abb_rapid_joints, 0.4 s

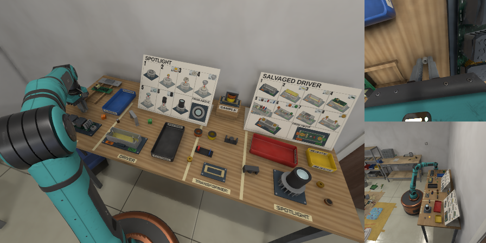R joints -64 16 93 0 71 -45, 391 668 16, 0 0 -100, -95 -32 0, 15. Base. Camera 158 -193 674, 56 40 -73, 60 -80 2
MoveAbsJ [-63.7,16.1,92.8,-0.1,70.8,-45.2], vmax, fine, tool0;
g_MoveTo 14.7;
Set_base [0.0,0.0,0.0];

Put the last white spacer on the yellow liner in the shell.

MoveAbsJ [-62.7,12.3,91.7,-0.1,75.7,-46.1], vmax, fine, tool0;
g_MoveTo 0.0;
Set_base [0.0,0.1,0.0];
